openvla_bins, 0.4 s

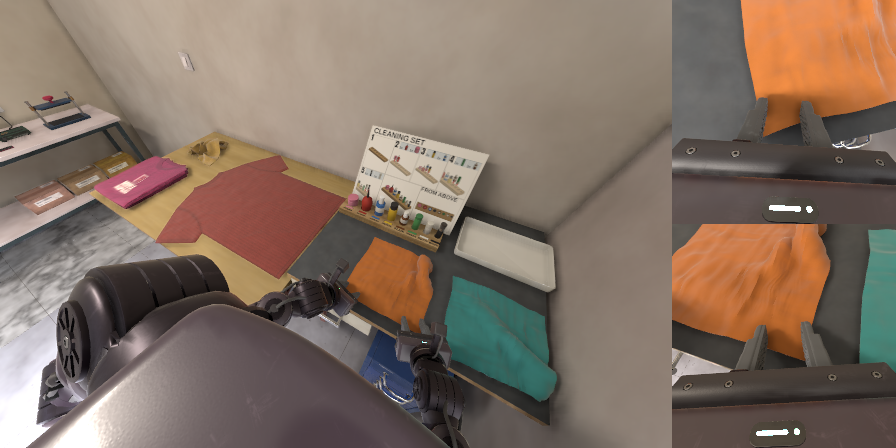R 208 267 605, 12 -18 98, 99 12 -10, 37. L 43 197 667, 49 16 86, 68 55 -49, 36. Base. Head 38 48. Camera 645, 0 -67 -74

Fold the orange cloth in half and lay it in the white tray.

122 126 130 128 130 128 71 132 129 127 128 129 128 70 128 128 128 128 128
